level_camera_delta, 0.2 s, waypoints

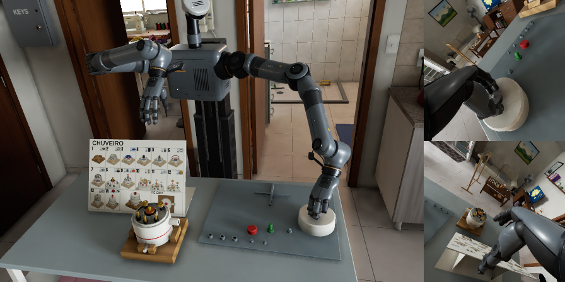R -239 486 1127, 0 100 0, -34 0 -94, 96, tips 17 -13 122, 29 106 123, 6 107 125, -18 107 121. L 307 807 902, 0 100 0, 59 0 81, 34, tips 17 -22 123, 26 -72 125, 6 -72 124, -13 -40 67. Camera 1717, -4 48 88, 100 8 0

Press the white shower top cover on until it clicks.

R500500500 L500500500500500500493t500497501i500505500m500504500r500500499
